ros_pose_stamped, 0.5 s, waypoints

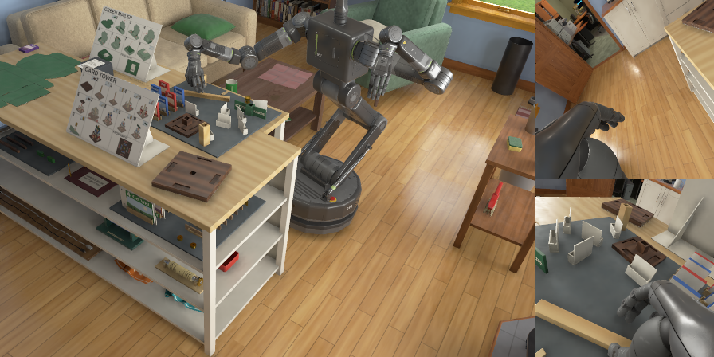R 585 -338 60, -19 25 -95, 79 62 0, 35, tips 15 21 124, 24 72 125, 6 71 125, -10 41 66, -21 39 60. L 277 428 293, 0 0 -100, -86 -50 0, 96, tips 15 12 123, 21 -106 124, 4 -106 125, -13 -107 122, -28 -104 102. Base. Camera 1837 1467 1183, -56 -57 -60, -75 66 7
right_pose: {position: {x: 0.5846, y: -0.3377, z: 0.0598}, orientation: {x: -0.433, y: -0.888, z: -0.070, w: 0.141}}
right_gripper: {position: 0.0352}
right_thumb: {thumb_x: 0.0153, thumb_y: 0.0214, thumb_z: 0.1241}
right_index: {index_x: 0.0236, index_y: 0.0719, index_z: 0.1251}
right_middle: {middle_x: 0.0060, middle_y: 0.0713, middle_z: 0.1253}
right_ring: {ring_x: -0.0097, ring_y: 0.0406, ring_z: 0.0662}
right_little: {little_x: -0.0215, little_y: 0.0390, little_z: 0.0597}
left_pose: {position: {x: 0.2768, y: 0.4283, z: 0.2934}, orientation: {x: 0.867, y: -0.498, z: 0.002, w: 0.001}}
left_gripper: {position: 0.0960}
left_thumb: {thumb_x: 0.0150, thumb_y: 0.0120, thumb_z: 0.1231}
left_index: {index_x: 0.0211, index_y: -0.1057, index_z: 0.1242}
left_middle: {middle_x: 0.0040, middle_y: -0.1062, middle_z: 0.1253}
left_ring: {ring_x: -0.0126, ring_y: -0.1069, ring_z: 0.1215}
left_little: {little_x: -0.0281, little_y: -0.1044, little_z: 0.1022}
base: {forward: 0.0000, left: 0.0000, turn_left: 0.000}

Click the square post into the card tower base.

right_pose: {position: {x: 0.5836, y: -0.3448, z: 0.0278}, orientation: {x: -0.434, y: -0.887, z: -0.069, w: 0.142}}
right_gripper: {position: 0.0351}
right_thumb: {thumb_x: 0.0153, thumb_y: 0.0220, thumb_z: 0.1243}
right_index: {index_x: 0.0235, index_y: 0.0713, index_z: 0.1252}
right_middle: {middle_x: 0.0060, middle_y: 0.0715, middle_z: 0.1254}
right_ring: {ring_x: -0.0098, ring_y: 0.0399, ring_z: 0.0661}
right_little: {little_x: -0.0213, little_y: 0.0391, little_z: 0.0596}
base: {forward: 0.0000, left: -0.0003, turn_left: 0.000}
